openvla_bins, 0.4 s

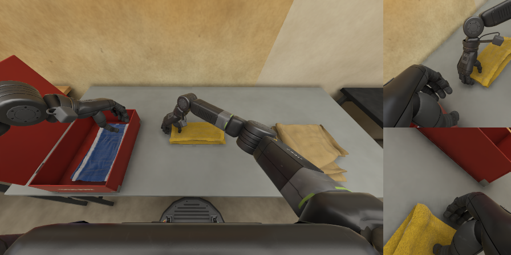R -102 23 713, 10 60 79, -99 6 8, 49, tips 15 15 124, 21 79 125, 4 79 125, -12 79 122, -28 81 110. L -255 -12 457, 19 59 79, -41 78 -48, 32, tips 15 -23 124, 21 -70 126, 4 -70 125, -13 -70 122, -28 -72 110. Base. Head 0 52. Camera 601, 0 -60 -80

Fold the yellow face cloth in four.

128 129 129 128 128 128 116 128 131 128 128 124 128 128 125 128 128 125 128 128 126 128 128 128 128 128 128 128 85 128 128 128 128 128 128 128 128 128 128 128 128 128 128 128 128 128 128 128 128
